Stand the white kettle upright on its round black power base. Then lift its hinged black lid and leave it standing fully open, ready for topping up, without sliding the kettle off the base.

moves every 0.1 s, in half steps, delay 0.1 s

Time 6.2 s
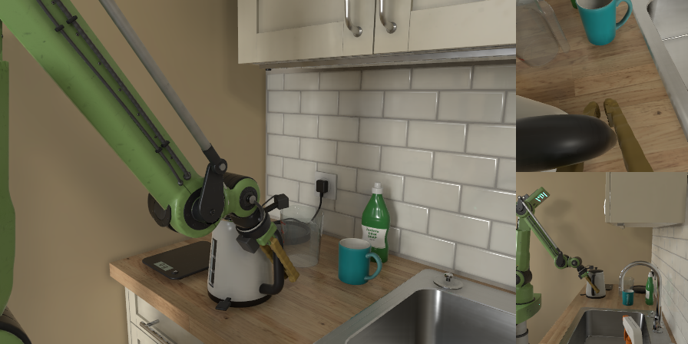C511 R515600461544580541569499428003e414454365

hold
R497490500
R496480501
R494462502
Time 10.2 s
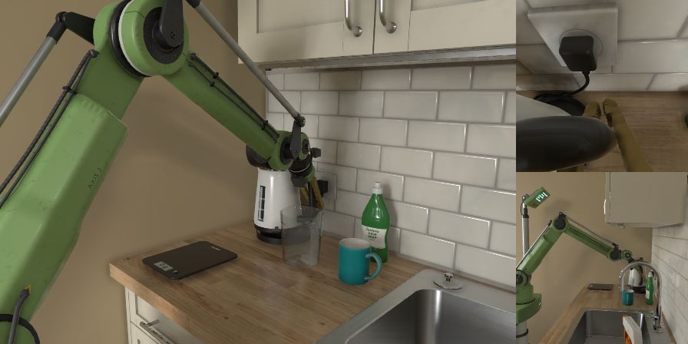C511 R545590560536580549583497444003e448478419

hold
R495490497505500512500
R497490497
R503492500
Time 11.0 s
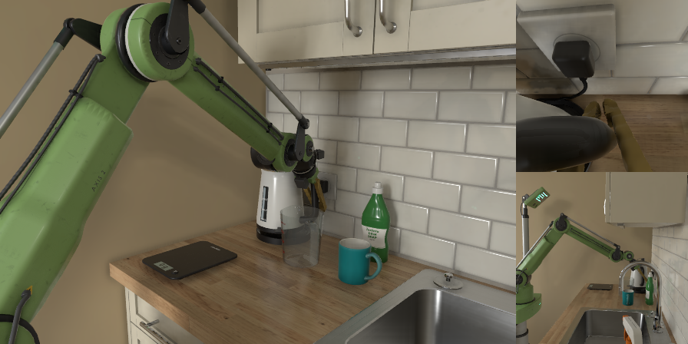C511 R548592562535579550583499444003e450481422

R507506502
R502506499
R497502497
R495500497
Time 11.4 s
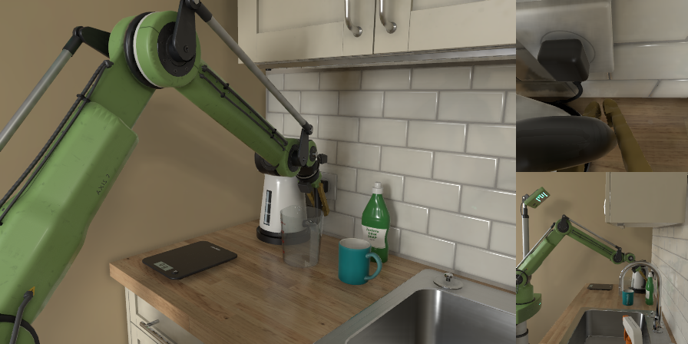C511 R550596563535579550583499444003e452483424

R496502498500500500540
R496498498500500500540
R496498498501500504540
R500498497501500504539
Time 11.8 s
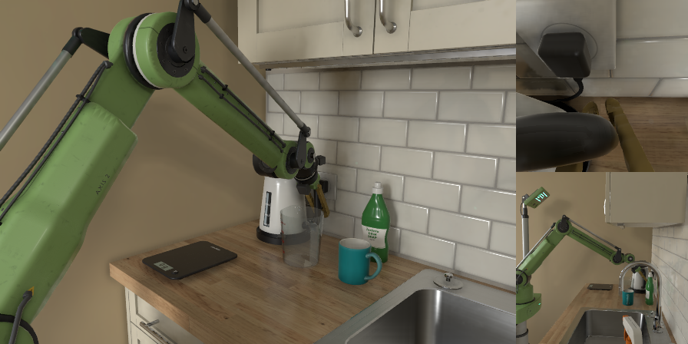C511 R550596563535579550583499444023e452483424

hold
hold
hold
hold
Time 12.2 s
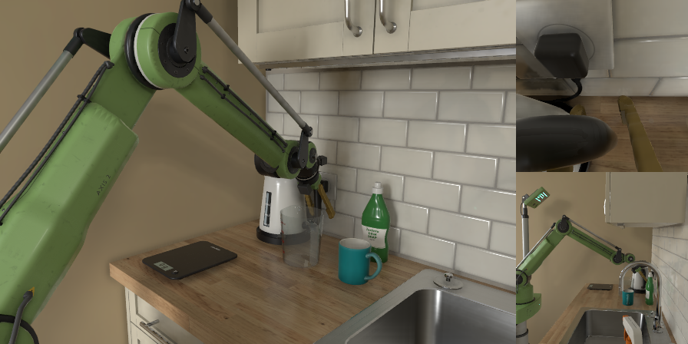C511 R550596563535579550583499444049e452483424

hold
hold
R495494494
R491488486
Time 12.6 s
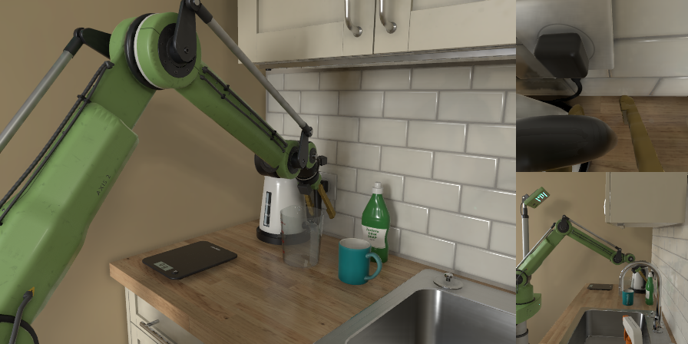C511 R550596563535579550583499444049e452483424

R481478474
R475468464
R467454454
R462440448
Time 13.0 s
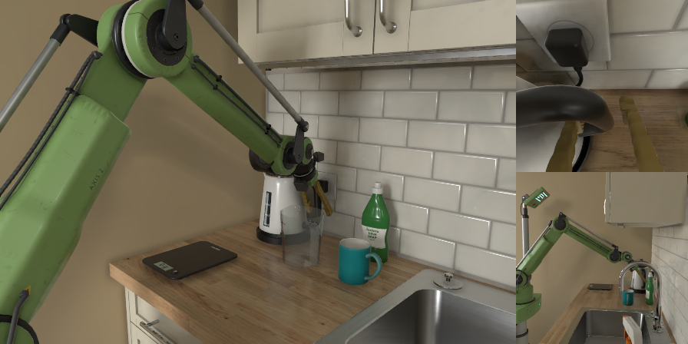C511 R544589554535579550583499444049e447477417

R461426447
R462416451
R463414468502502499500
R460412486505502496500
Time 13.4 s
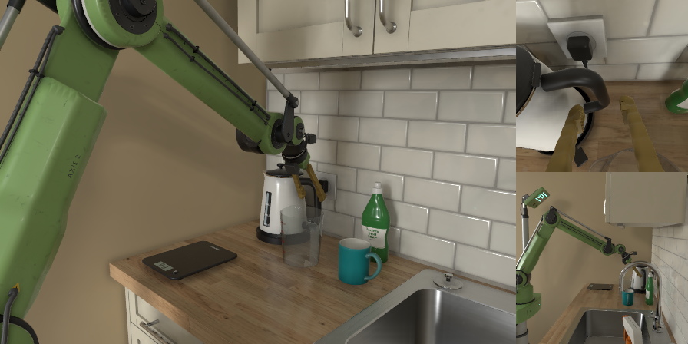C511 R537574546535579550582499443049e438467404

R457414507509502495500
R454420523512502493500
R449436542514502491500
R443450557514502491500
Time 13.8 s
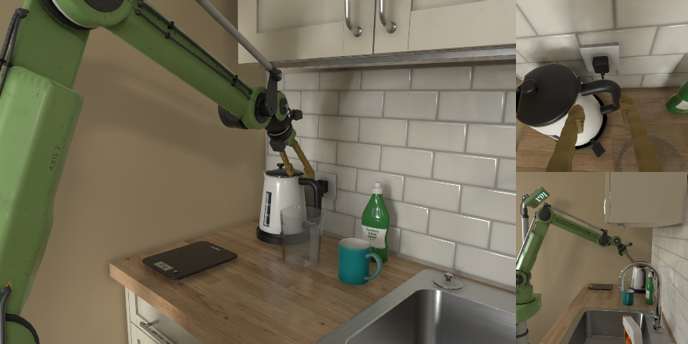C511 R528558551540574555581500442049e430463398

R441466564514502491500
R444476564512502493500
R453486557511500494500
R463494549508500494500
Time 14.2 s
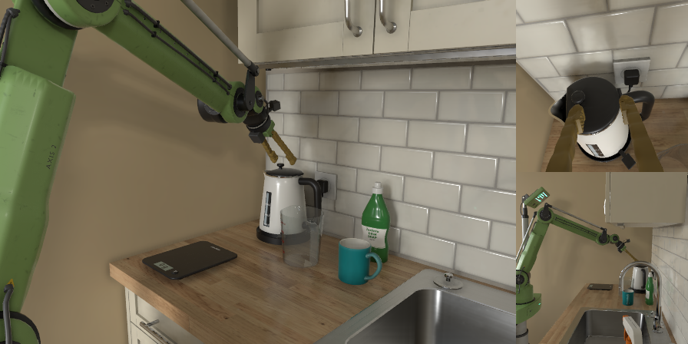C511 R516553565544566560581500441049e427463401

R474496534
R481496521504500499500
R492496506
hold
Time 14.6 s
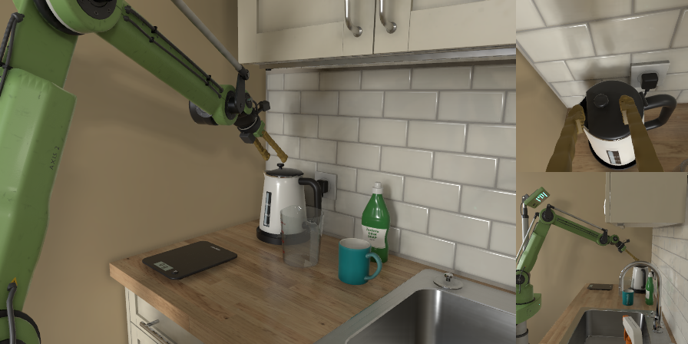C511 R513553569545564562580500440049e426464404

hold
R501500502
R502504506
R506510511
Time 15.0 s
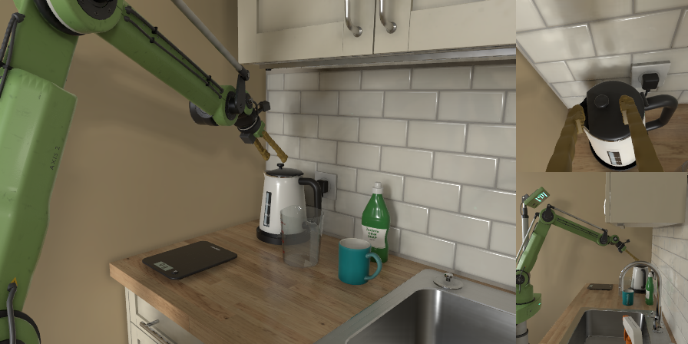C511 R513553570545564562581501441049e426465405

R509512514499500498500
R512516518
R511518520
R511516517
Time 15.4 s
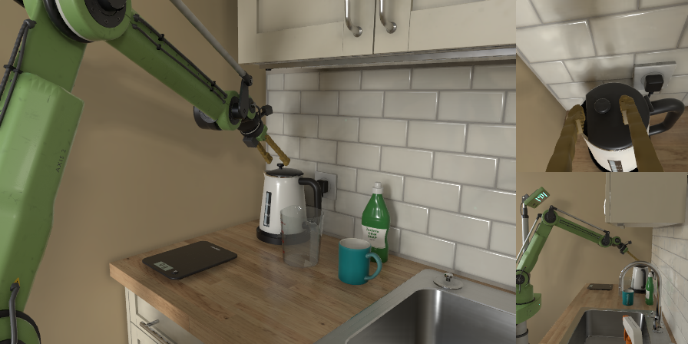C511 R516557574546564561581500441049e429467409

R507510512500502500460
R506506508500502500460
R504502505500500500460
R501500502500500500460
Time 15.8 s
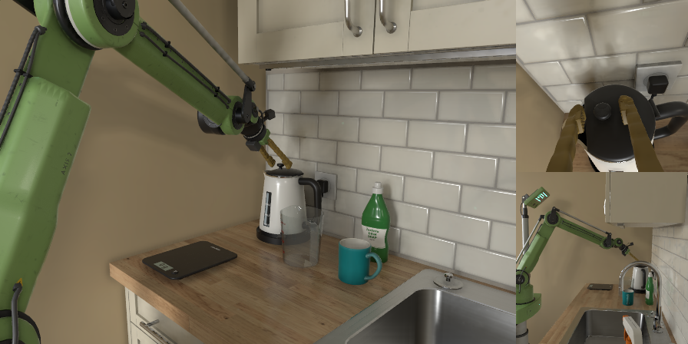C511 R518559576546565561580500440041e430469412

R499496498500500500460
R496496498
hold
hold
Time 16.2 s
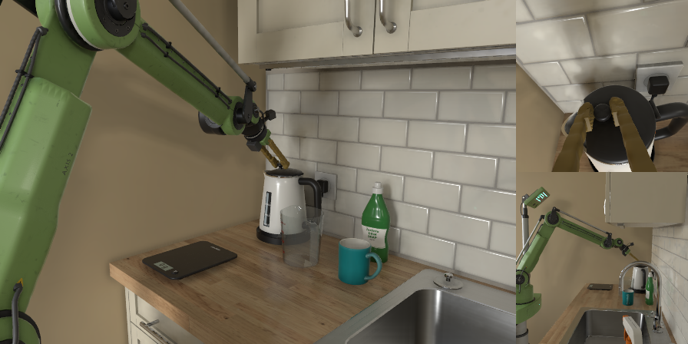C511 R518559576546565561580500440022e430469412

hold
R497496497501500502500
R497494497504500505500
R499490496508500509500
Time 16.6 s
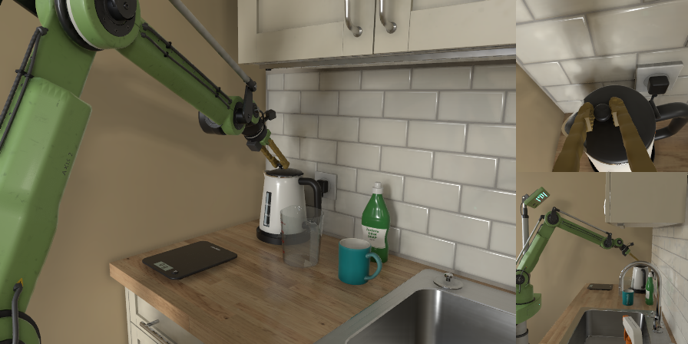C511 R518559576545565562580501440021e430469412

R501484494511500514500
R503482495515500519500
R505480493516500523500
R508478491519500526500
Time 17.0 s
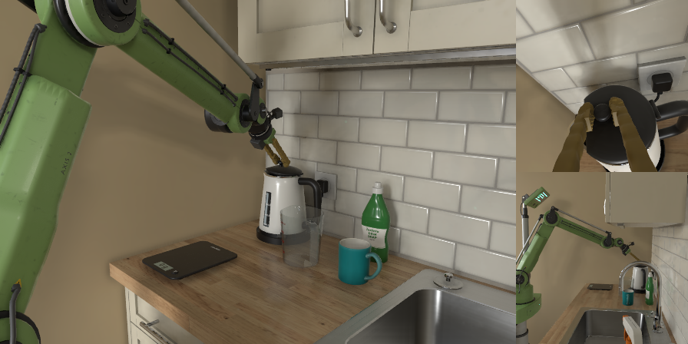C511 R518556575534563569579521442021e432468409

R510478490522502526500
R511478488523502528500
R513480487521500529500
R514480486521500529500
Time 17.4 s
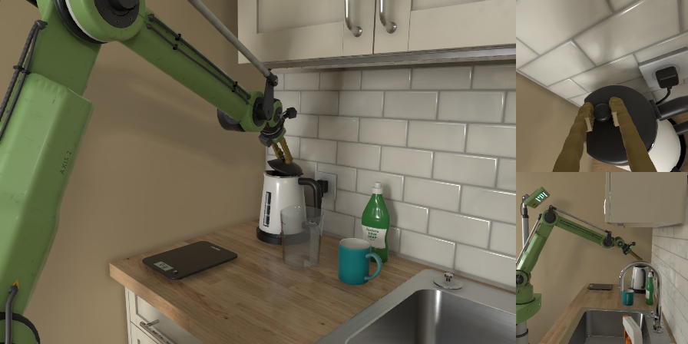C511 R520552574523558578573543447021e434467405

R515482487521502529500
R517484486521502529500
R516486484523500531500
R517488483523500531500
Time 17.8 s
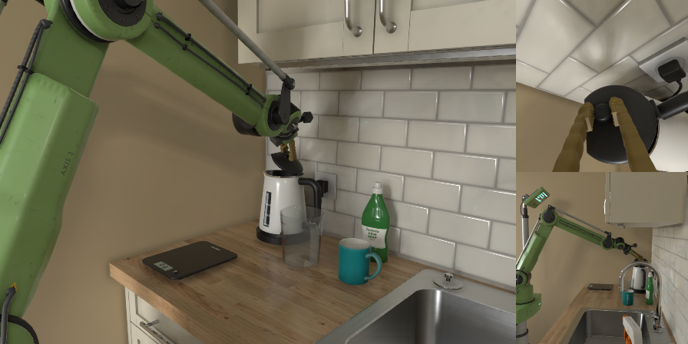C511 R523549572511549587561566455021e438467404

R519490485521500529500
R519492485521500529500
R520494483521502529500
R520496483523502531500
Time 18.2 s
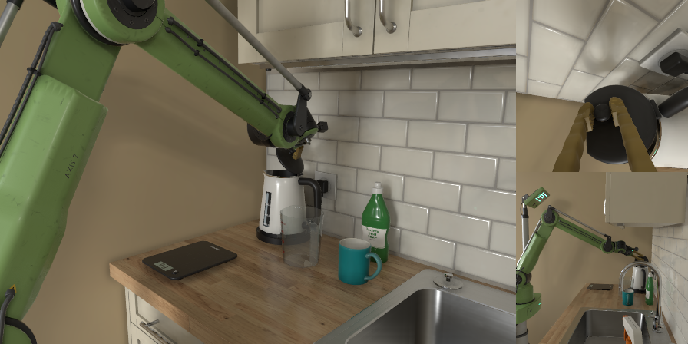C511 R527546569502535594544584468021e443468403

R520498483521500529500
R520500483521500529500
R520502483519500529500
R519504485519500526500
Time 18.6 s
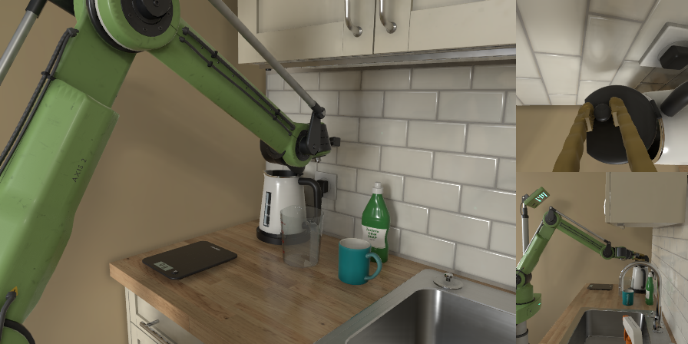C511 R531545566496518598524596483021e448471405

R516506484516500523500
R513506487512500518500
R510506490509498514500
R506506492505498509500
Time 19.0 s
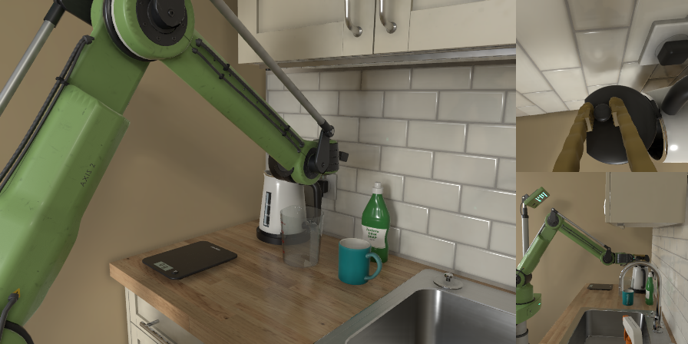C511 R534545564494506600509599494021e453474407

R503506495502500506531
R500506497501500504500
hold
R502506499
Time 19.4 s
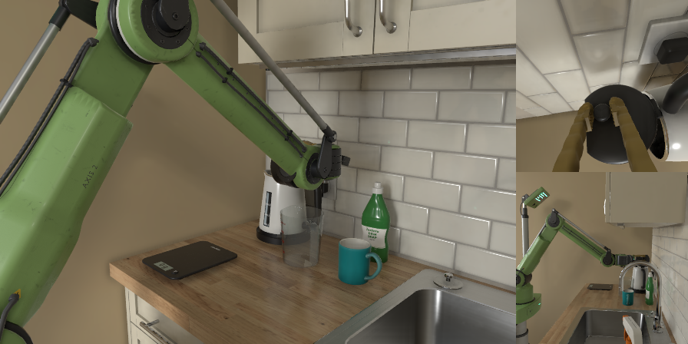C511 R535546563493504600506600496029e453474407

hold
hold
hold
hold
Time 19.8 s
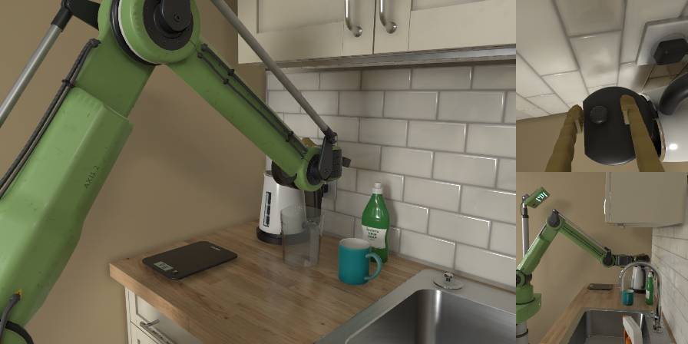C511 R535547563493505600506600496052e454474407

hold
hold
R498496491
R500496482
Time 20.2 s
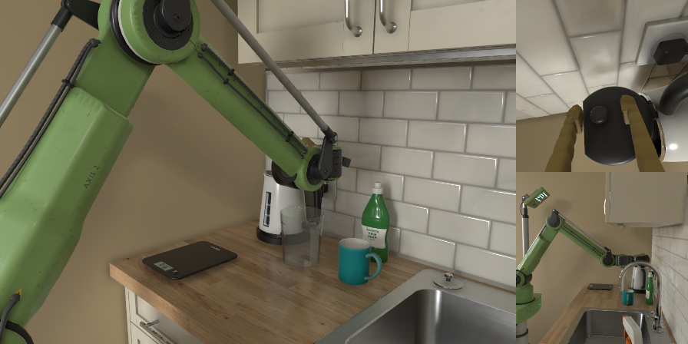C511 R535547563493505600506600495052e453474407

R500496466
R500494456
R495486444
R491478435
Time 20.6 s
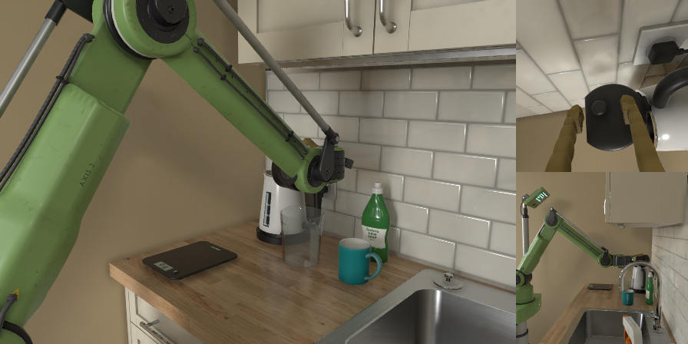C511 R535545552494505600506600496052e452471402

R487466431
R478454433
R472442435
R467436441
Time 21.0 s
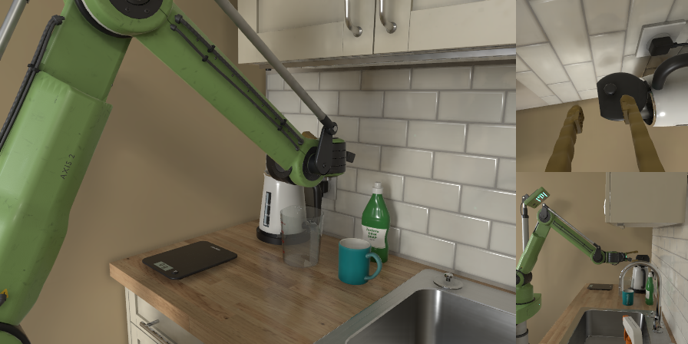C511 R531535538494505600506600495052e444464391

R468440451
R473450460
R483464473
R489476480
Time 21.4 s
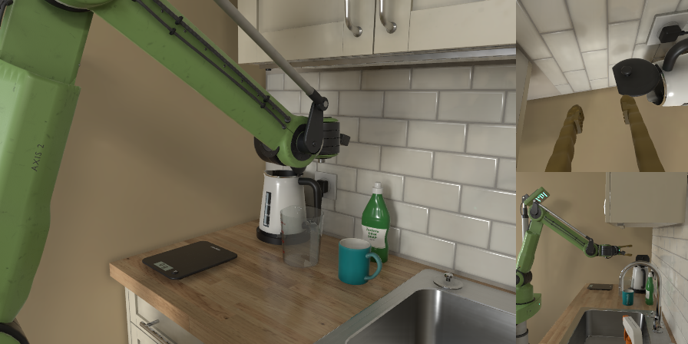C511 R526527531494505600506600495052e434459382

R494488489
hold
R497496500
hold
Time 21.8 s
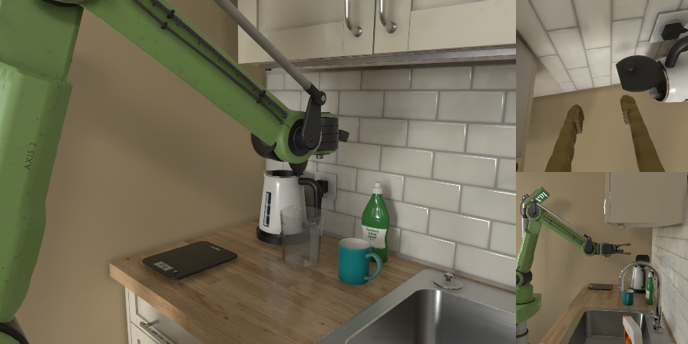C511 R526526530494505600506600495052e433459381

hold
R499498498
hold
R500498500
hold
R499498498
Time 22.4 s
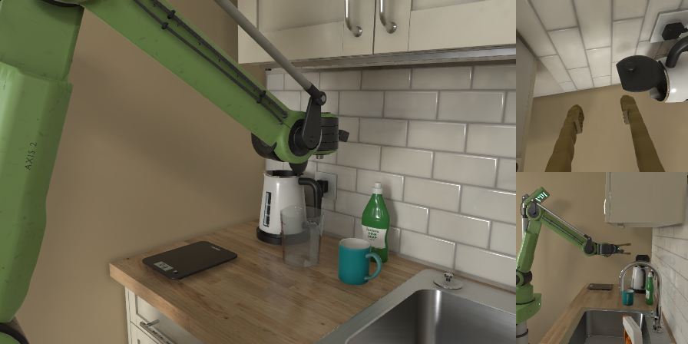C511 R526526531493505600506600496052e433459381

hold
hold
hold
hold
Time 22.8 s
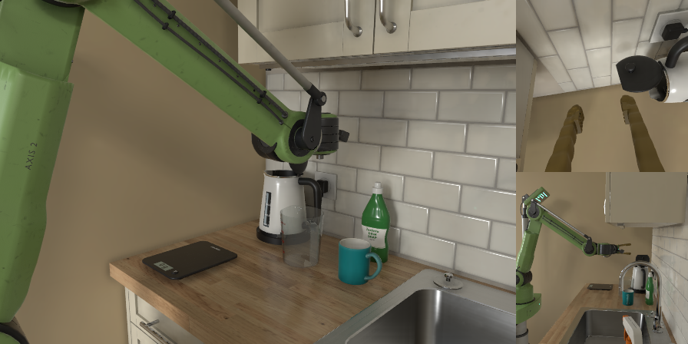C511 R526526531493505600506600496052e433459381

hold
hold
hold
hold
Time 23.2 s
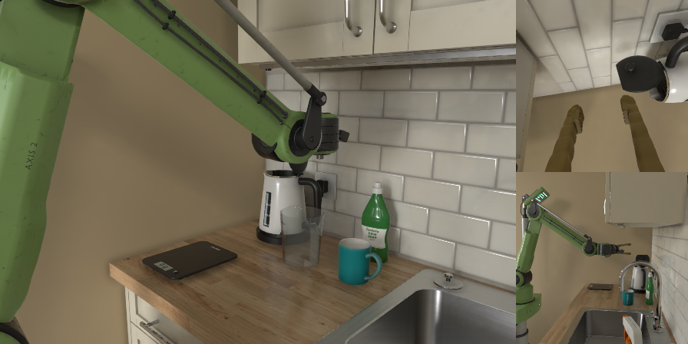C511 R526526531493505600506600496052e433459381

done
